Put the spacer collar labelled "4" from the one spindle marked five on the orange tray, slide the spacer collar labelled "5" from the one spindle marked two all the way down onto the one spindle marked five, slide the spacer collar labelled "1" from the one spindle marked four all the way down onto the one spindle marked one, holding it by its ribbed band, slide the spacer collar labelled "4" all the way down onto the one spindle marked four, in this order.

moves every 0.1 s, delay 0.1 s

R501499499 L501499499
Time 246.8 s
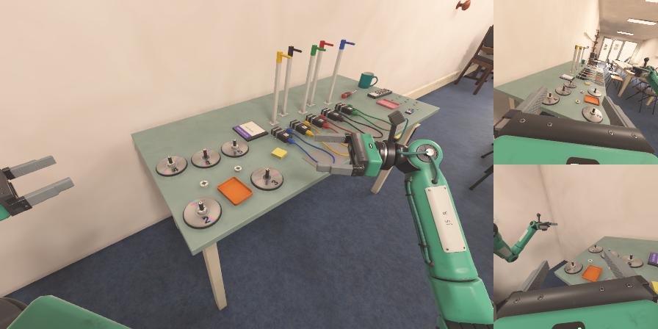C541 R540582358402507519519499598110e606630271 L394582338563507578578498437110e377633223

L504500503
L509502510499501501493
L518506521498502503500
L526509532498503504495
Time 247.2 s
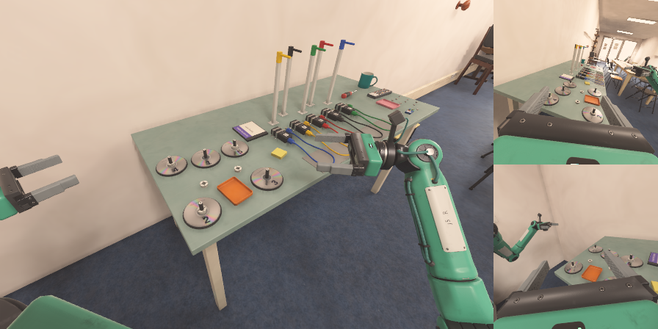C541 R540582358402507519519499598110e606630272 L397583341563508577577497437103e376633224

L531511539497504505500
L533513542496504506494
L534513542496504507500
L534513542496505507495
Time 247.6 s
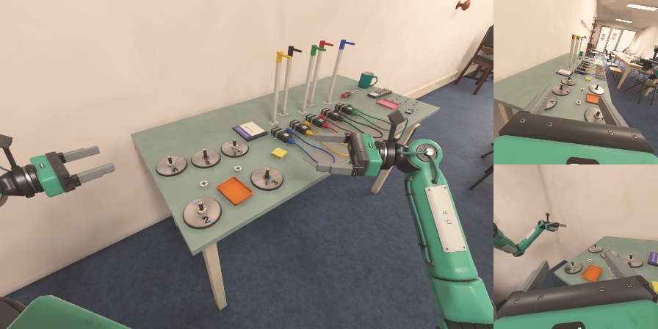C541 R540582358402507519519499598110e606630271 L411589360567518572573500432092e365625241

R501499498 L534513542495505507500
L534513542495505507495
L534513542495506508500
L534513542495506508494
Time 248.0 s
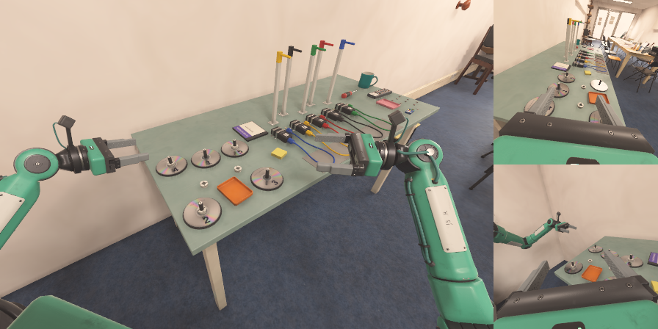C541 R540582358402507519519499598110e606630271 L425595379571529564567502426082e356612262

L531512540495505508500e489451556
L525511534495504507500e496459549
L520509529496504506495e509484543
L522509530496504506500e528517545
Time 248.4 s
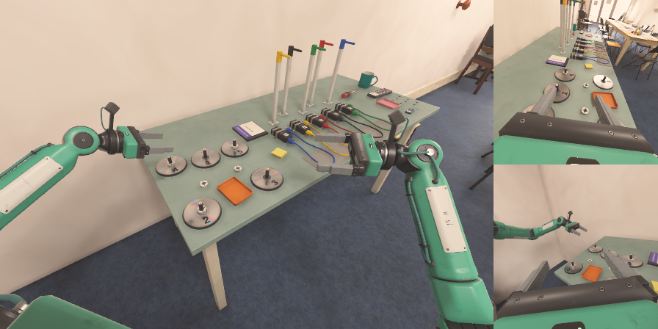C541 R540582358402507519519499598110e606630271 L436600394572541556561502421071e355598282

L527510534496505506500e540529550
L531511538496505507495e544522553
L532511540496505507500
L533511542496505507496
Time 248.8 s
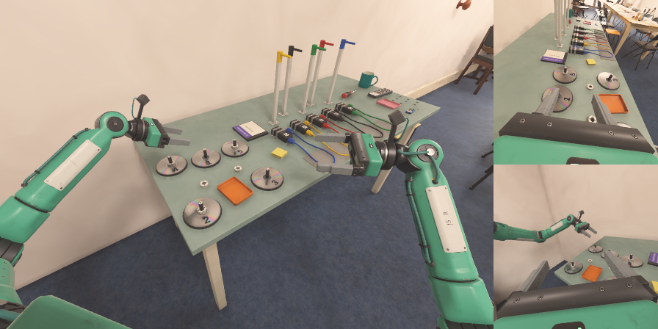C541 R540582358402507519519499598110e606630271 L447605410572551548555502416066e371606303

L534512542496504506500
L534513541496504506495
L534516541497504505500
L533517539497504505495
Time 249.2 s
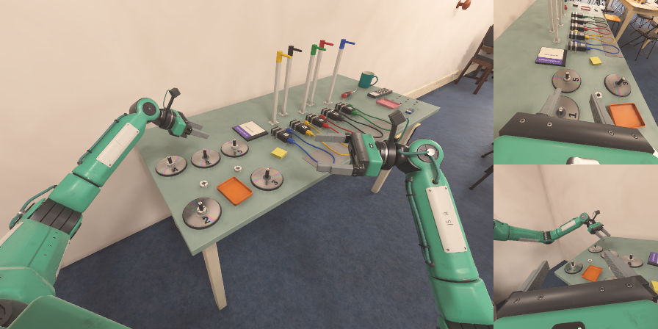C541 R540582357402507519519499598110e606630271 L461611428570559540548501413057e391606322

L531519534497503505500
L527519529498502505500
L523520523498502504500
L519518517
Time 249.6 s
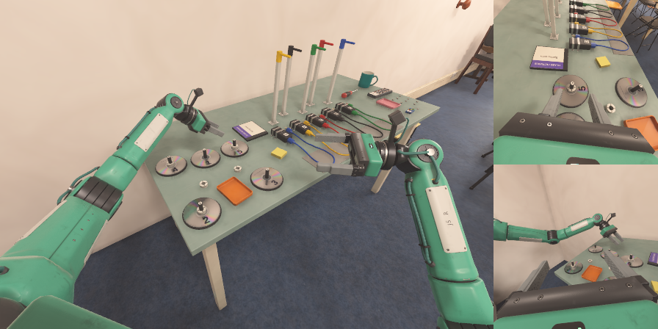C541 R540582357402507519519499598110e606630270 L472620441568565534544500410052e410601334

L515517512
L511515507501500501497
L507511503
L505505501500500500500
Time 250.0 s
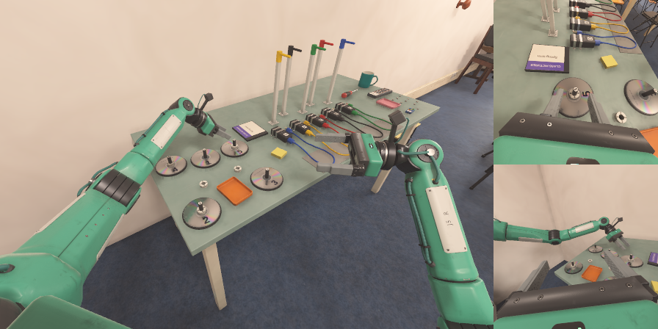C541 R540582357402507519519499598110e606630270 L477627445568566533544501410049e417601336

L502501500
hold
hold
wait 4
L500498497
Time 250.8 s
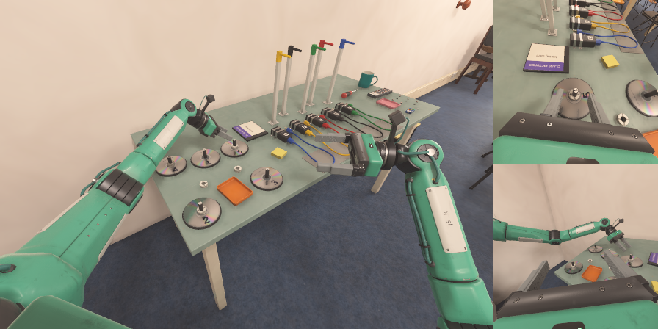C541 R540582357402507519519499598110e606630271 L477628445568566533544500410049e418601337

L500497497
hold
hold
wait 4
L503503500
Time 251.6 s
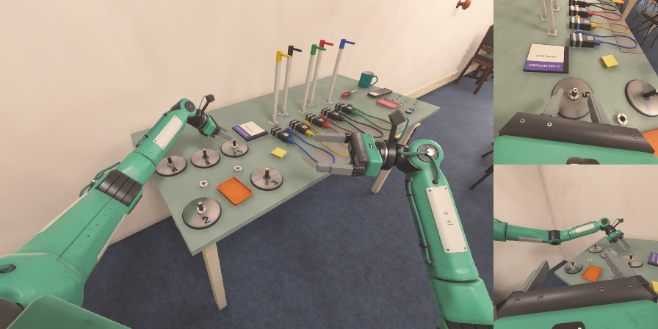C541 R540582357402507519519499598110e606630271 L477627445568566533544500410049e417601336

L507509501
L512518504
L515525506
L514525505
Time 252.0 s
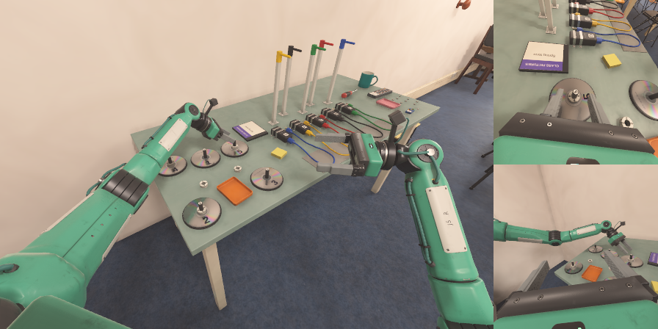C541 R540582357402507519519499598110e606630271 L482634447568566533544500410049e424601338

L511522503
L505514501
L502507500
hold
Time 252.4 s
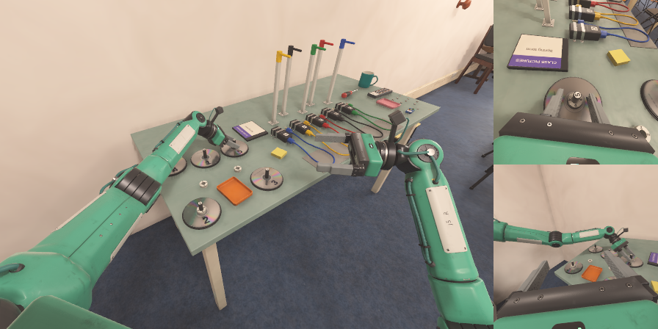C541 R540582357402507519519499598110e606630270 L484641448568566533544500410049e428601338

hold
L500499498500499500460
L500499498500500500460
L500499498500500500460
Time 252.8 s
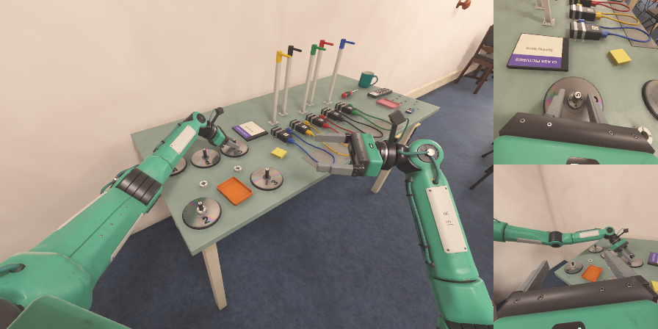C541 R540582357402507519519499598110e606630270 L485642449568566533544500410029e429602338

L500498499500500500490
L500498498500500500490
L500498498501500500490
hold
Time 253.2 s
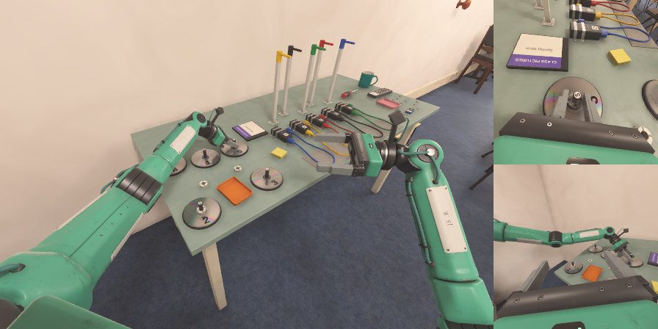C541 R540582357402507519519499598110e606630270 L485642449568566533544500410029e429601339

hold
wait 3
L500495499
L500491498
L500483498
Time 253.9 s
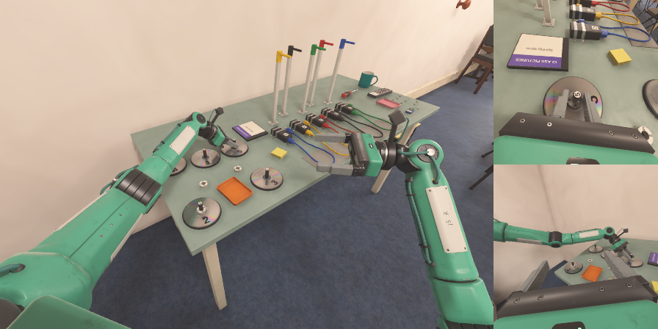C541 R540582357402507519519499598110e606630270 L485641449568565534544501410029e428602338

L500478498
L501471498e495488504
L501468495500501500500
L501471482500507500500
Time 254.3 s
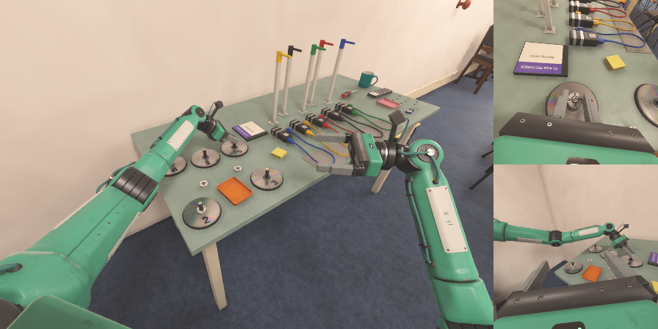C541 R540582357402507519519499598110e606630270 L485632448567566534544501410029e424599339

L502478465500513500500
L502488452500514500500
L503494445499514499500
L504499443499516499500
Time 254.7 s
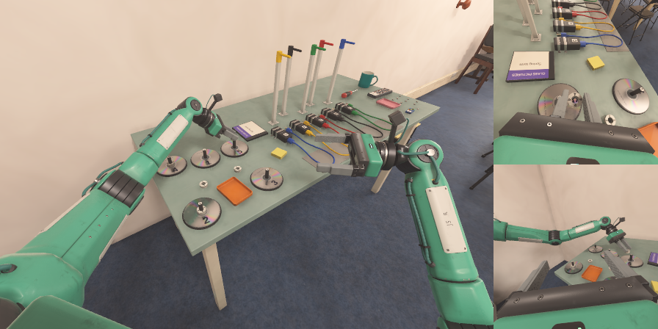C541 R540582357402507519519499598110e606630270 L486624434572566523530501405029e413605333

L504500442499518500500
L503500442500519500500e478511486
L503499442500518499500
L502499444499517499500
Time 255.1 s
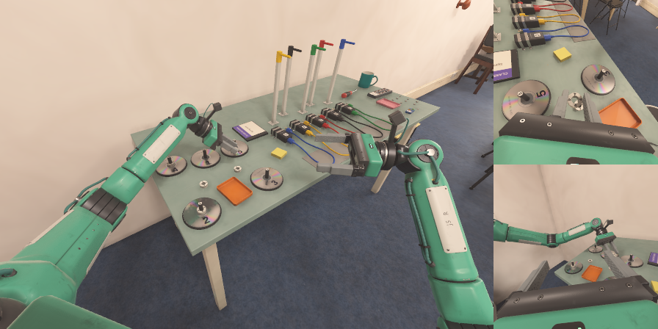C541 R540582357402507519519499598110e606630271 L487624414575566508509501400029e406610328

L502501447499516500500
L502505454499514500500
L502510460499512500500
L501515470500507500500
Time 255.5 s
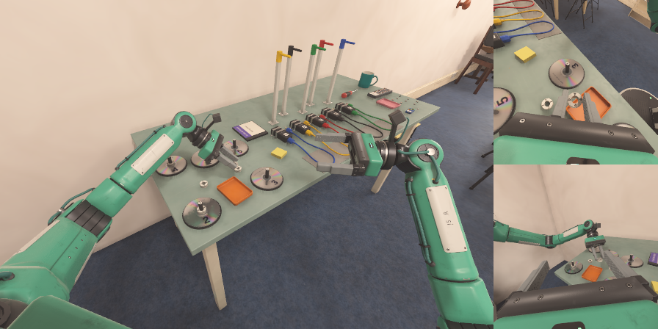C541 R540582357402507519519499598110e606630271 L488625392575566491487501401029e399614322

L501518478500504500500
L501518487
L501516493
L500512497
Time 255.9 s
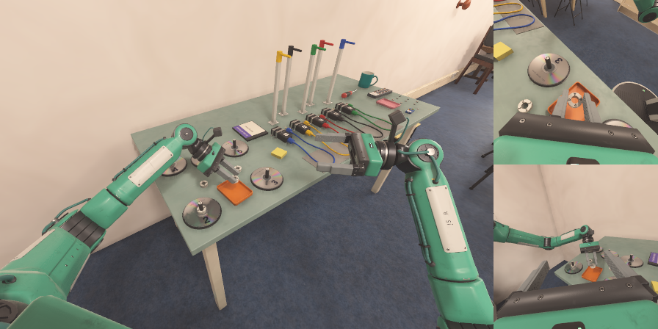C541 R540582357402507519519499598110e606630271 L489633383574566485480500402029e396618317

L500508498
hold
L501500499
hold
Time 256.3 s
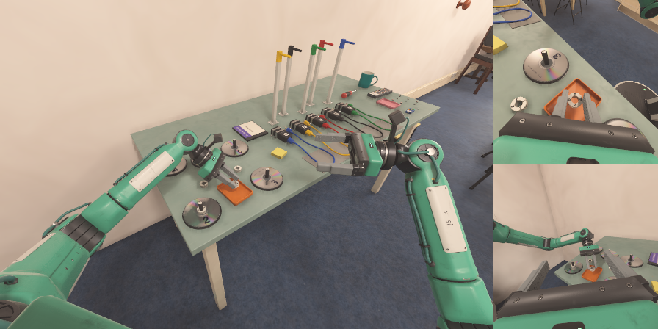C541 R540582357402507519519499598110e606630271 L489636383574566485480500402029e396619316

hold
L500499499
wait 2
L500503497
L500507495
L501512495
L501514497
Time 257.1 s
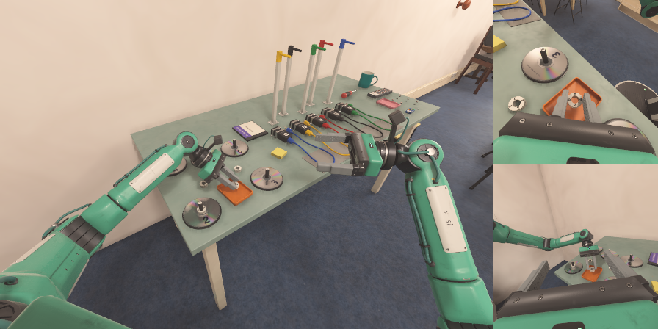C541 R540582357402507519519499598110e606630271 L489638382574566485480501402029e395620315

L500513498
L500508499
L500504500
L500503500500500500517
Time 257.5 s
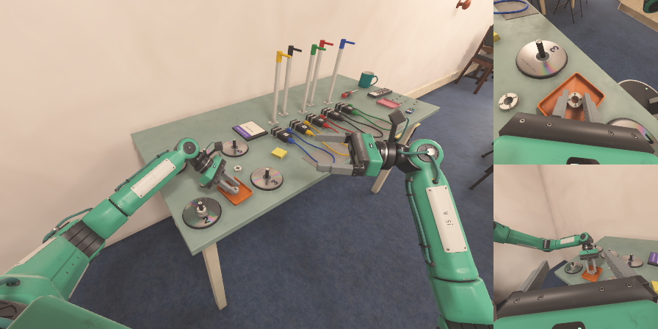C541 R540582357402507519519499598110e606630271 L489643381574565485480501402029e396622314

hold
hold
hold
hold
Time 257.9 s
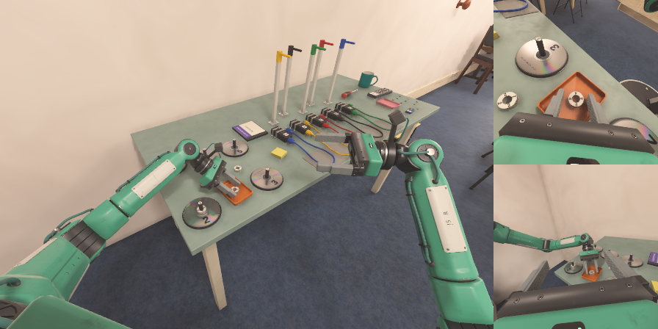C541 R540582357402507519519499598110e606630271 L489644382574565485480500402046e396622313

hold
hold
L500494499
L500487499
L500475499
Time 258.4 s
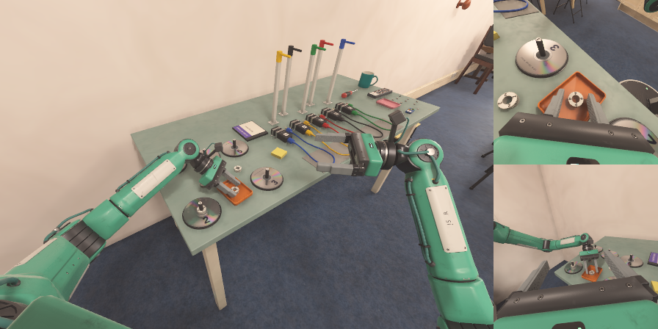C541 R540582357402507519519499598110e606630271 L489642381574565485480500402046e396621314

L499467498
L492463493500499500500
L483465486500498500503
L471474479500498500500
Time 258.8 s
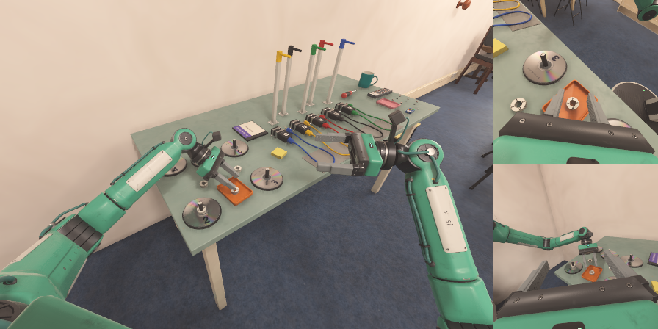C541 R540582357402507519519499598110e606630271 L486629380574566486481500402046e391617314

L463485474
L460494473500499500500
L463498475500498500500
L467500477
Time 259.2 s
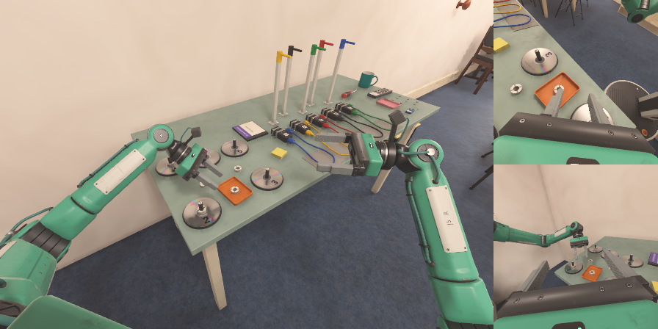C541 R540582357402507519519499598110e606630271 L472624370574566488484501401049e375613303

L471501479
L476503482499500500500
L479506484
L485508488
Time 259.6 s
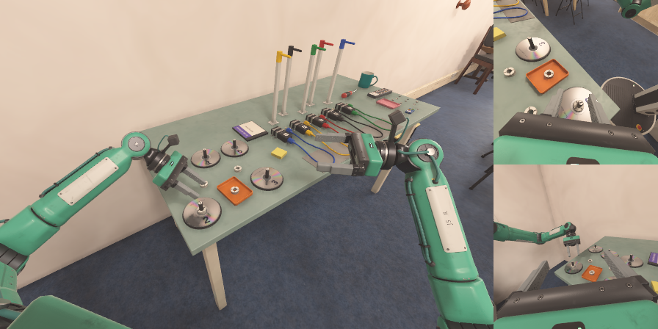C541 R540582358402507519519499598110e606630271 L460625362575566489485500401049e365608293

L490509492500499500500
L495508495
L497506497
hold
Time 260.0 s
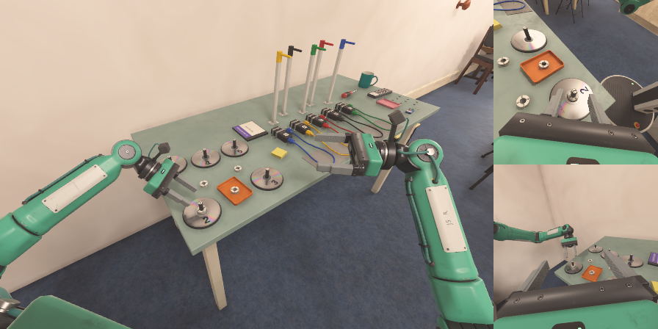C541 R540582358402507519519499598110e606630271 L456629359575566490486500401049e362607289

L501501499
L501499499
hold
hold
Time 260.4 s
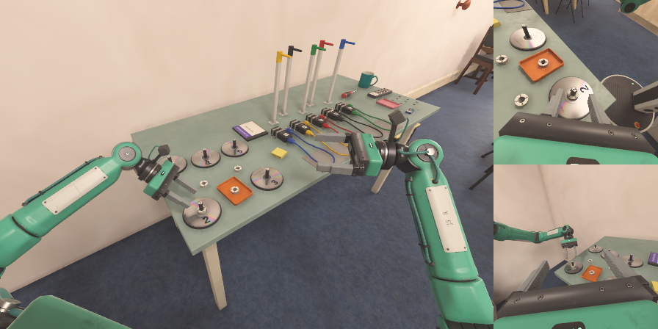C541 R540582358402507519519499598110e606630271 L456630359575566490486500401049e362607289

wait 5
L501499499
hold
hold
L501499499
hold
L501500499
L503504500
L507508500
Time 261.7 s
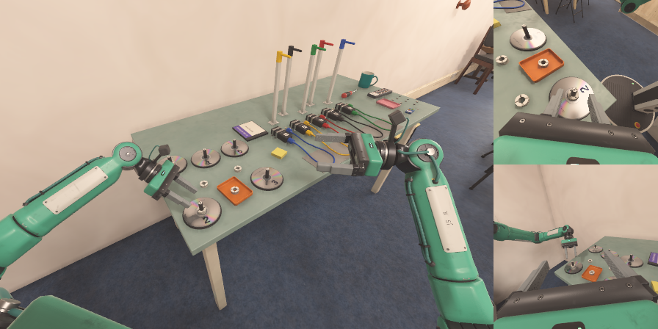C541 R540582358402507519519499598110e606630271 L457631360575566489486500401049e363608290

L511514499
L514519497
L514520496
L511517498
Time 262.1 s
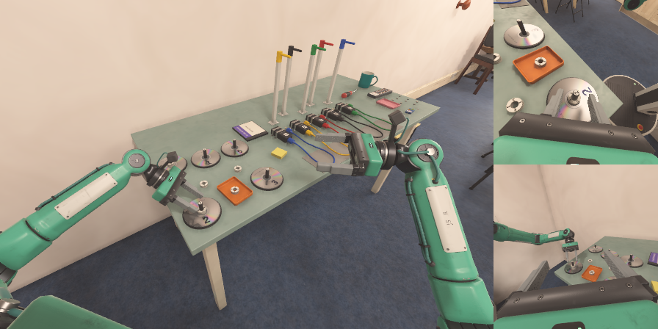C541 R540582358402507519519499598110e606630271 L462638359575566489486500401049e366612290

L506511498
L503506499
hold
hold
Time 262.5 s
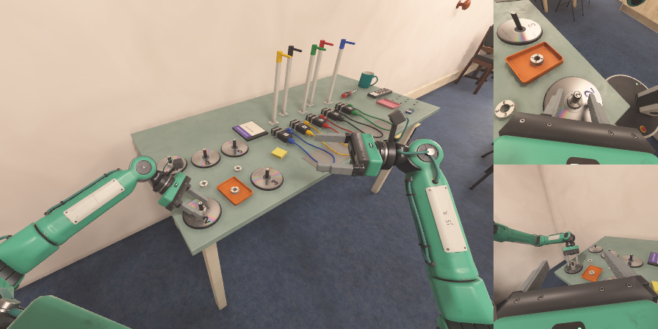C541 R540582358402507519519499598110e606630271 L463642359575566489486500401049e368614290

hold
L500499498500500500460
L500499498500500500460
L500499499500500500460
L501498499500500500490
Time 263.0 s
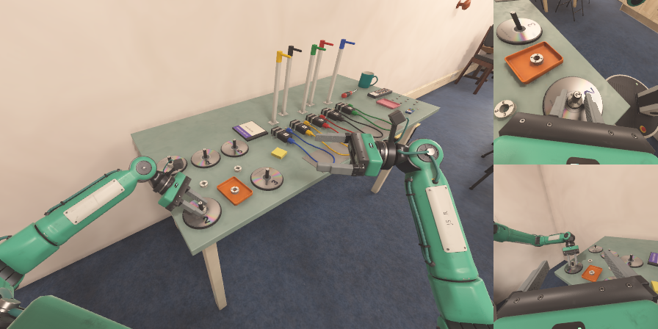C541 R540582358402507519519499598110e606630271 L463642359575566489486500401029e367614290

L501499499500500500490
L501499499500500500490
L500499499
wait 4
L501496499
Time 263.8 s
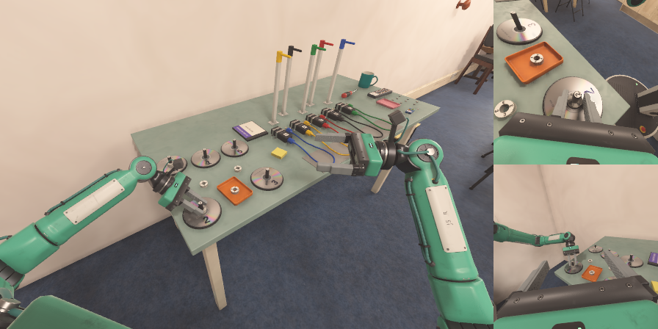C541 R540582358402507519519499598110e606630271 L463642359575565489486500401029e367614290

L501492499
L500484499
L500478499
L500471499
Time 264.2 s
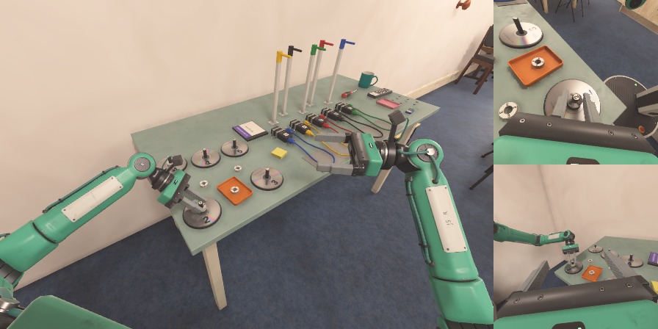C541 R540582358402507519519499598110e606630271 L463637359575565489486500401029e367613290

L502468502500499500500
L506471518500496500500
L510479537500492500500
L514488550500490500500
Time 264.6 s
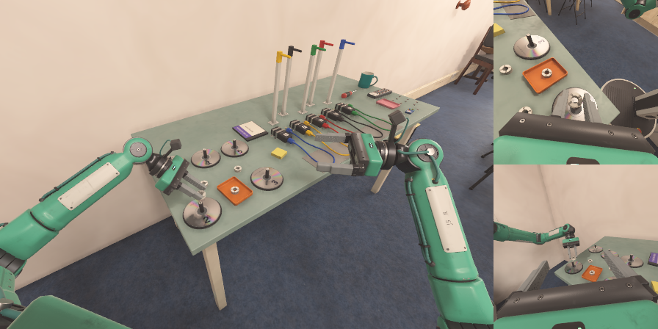C541 R540582358402507519519499598110e606630271 L465625367575565493491499400029e370611298

L515494555501490500500
L515497557501489500500
L515498558501487500500
L515499558501487500500
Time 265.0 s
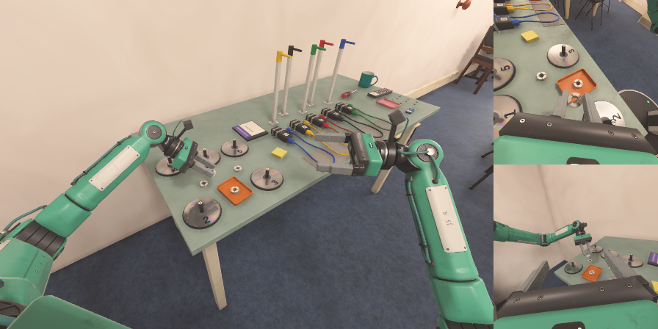C541 R540582357402507519519499598110e606630271 L470624387576565503504499400029e380613308

L515499558501487500500
L515499558501486501500
L514499558501486501500
L513499557501487501500
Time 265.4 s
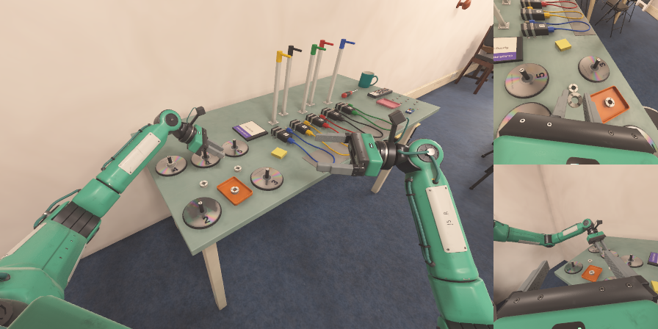C541 R540582357402507519519499598110e606630271 L476623415573565518525499403029e398611323

L513499555501488500500
L512500550501490500500e538482525
L511500545501492500500e536479523
L509502538501493501500
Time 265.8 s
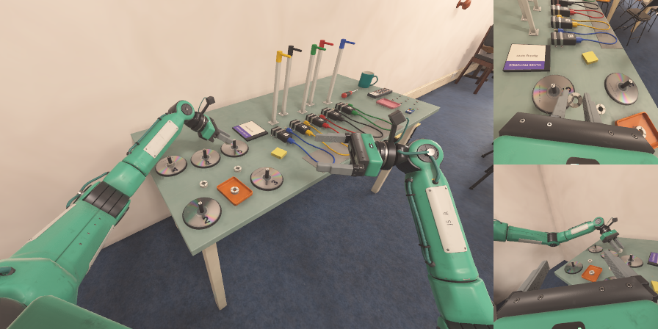C541 R540582357402507519519499598110e606630270 L481624436571565528537499407029e413604334

L508505532501494501500
L506508524501495501500
L504510517
L501510509501498500500
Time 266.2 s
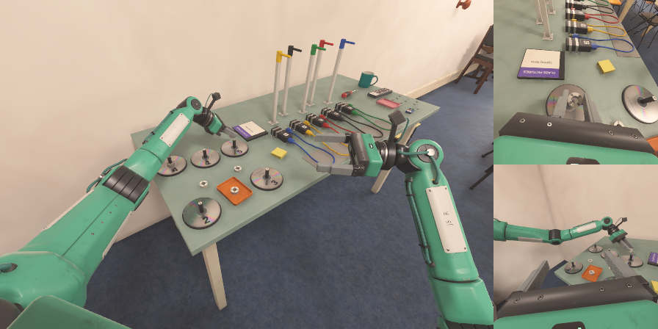C541 R540582357402507519519499598110e606630270 L484627447568566532543500410029e423598339

L500507503
L500505499
hold
hold
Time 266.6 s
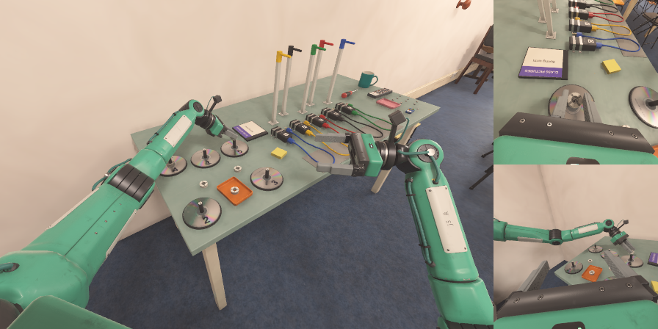C541 R540582357402507519519499598110e606630270 L484629448568565533544500410029e425599339

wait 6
L499498498
hold
hold
hold
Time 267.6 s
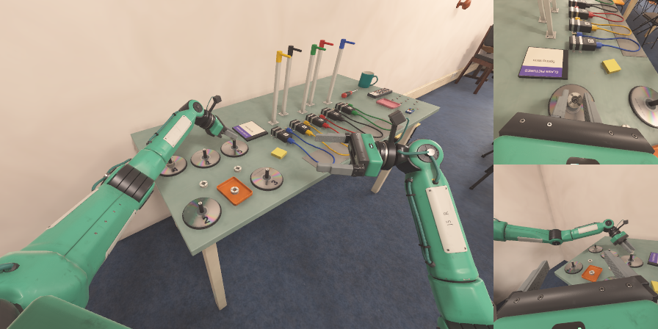C541 R540582357402507519519499598110e606630270 L484629448568565533544500410029e425599339

L502500499
L503501499
L503502499
L501503498
L500505498
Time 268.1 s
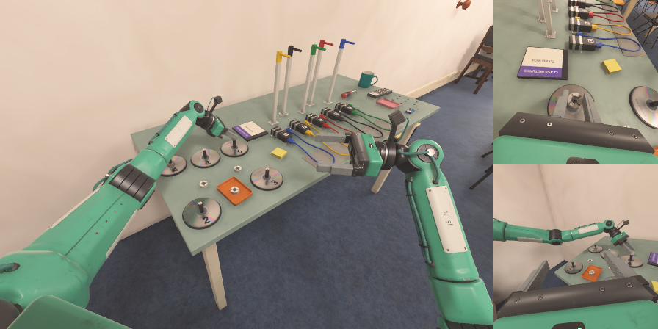C541 R540582357402507519519499598110e606630270 L484630449568565533544500410029e425599339

L500507498
L501511499
L500516499
L500517498
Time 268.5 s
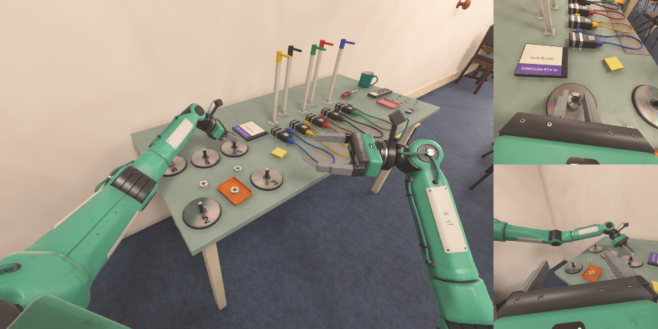C541 R540582357402507519519499598110e606630271 L485634448568565533544500410029e426600339

L500516498
L500512498
L500508498500500500517
hold
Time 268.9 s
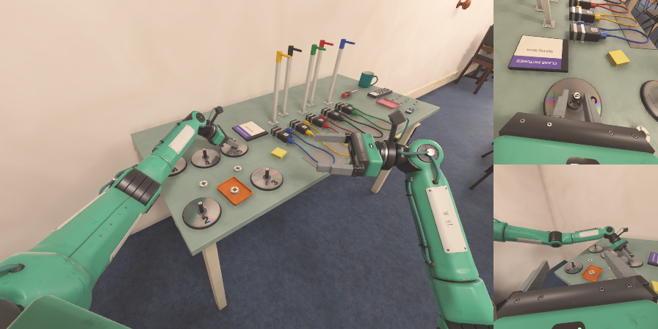C541 R540582357402507519519499598110e606630270 L485641448568565533544500410030e429602338

hold
hold
hold
hold
L500493499
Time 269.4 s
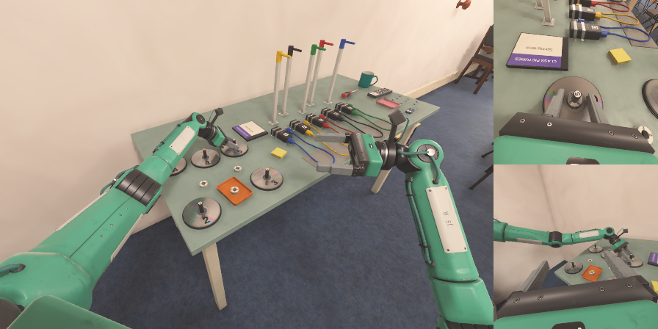C541 R540582357402507519519499598110e606630270 L484642448568565533544500410046e429602338

L500486499
L500475498
L498468496
L489464493500502500500
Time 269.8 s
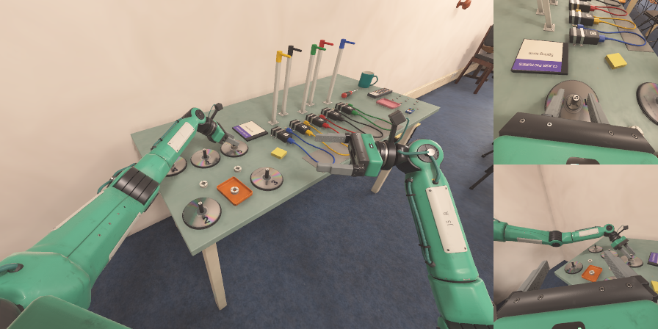C541 R540582357402507519519499598110e606630270 L484634448568565533544500410046e426601338

L476467487500504500500
L463477482500505500500e467498494
L455489478500505500500
L452496477500505500500
